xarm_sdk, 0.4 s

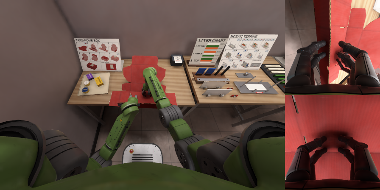R 563 -48 18, 0 0 -100, 0 100 0, 28, tips 18 -22 146, 18 22 146, -18 23 146, -18 -23 146. L 450 66 81, 61 0 -80, 80 0 61, 32, tips 19 23 147, 18 -25 147, -18 -27 147, -18 23 147. Base. Head 0 57. Camera 100 1 726, 54 0 -84, 0 -100 0
right.set_servo_cartesian([563.0, -47.8, 17.5, -179.9, 0.1, 179.9])
right.set_gripper_position(191)
right.move_thumb(18.2, -21.9, 146.3)
right.move_index(18.4, 22.5, 146.0)
right.move_middle(-18.4, 22.6, 146.2)
right.move_ring(-18.4, -23.1, 146.3)
left.set_servo_cartesian([450.1, 66.0, 81.0, 142.7, -0.3, 90.1])
left.set_gripper_position(215)
left.move_thumb(18.6, 22.9, 146.8)
left.move_index(18.4, -25.1, 147.5)
left.move_middle(-18.4, -26.8, 147.2)
left.move_ring(-18.4, 23.3, 146.5)
base.move(0.0, 0.0, 0.0)
head.move(0.1, 57.4)

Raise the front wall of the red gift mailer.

right.set_servo_cartesian([559.9, -49.1, 9.2, -179.8, 0.0, 180.0])
right.set_gripper_position(215)
right.move_thumb(18.8, -23.4, 147.2)
right.move_index(18.4, 24.1, 146.9)
right.move_middle(-18.4, 22.1, 146.4)
right.move_ring(-18.4, -23.1, 146.4)
left.set_servo_cartesian([492.3, 64.4, 66.8, 145.8, -0.2, 89.9])
left.set_gripper_position(159)
left.move_thumb(18.6, 23.4, 146.6)
left.move_index(18.4, -18.3, 145.6)
left.move_middle(-18.4, -15.8, 145.0)
left.move_ring(-18.4, 23.6, 146.4)
base.move(0.1, 0.0, 0.0)
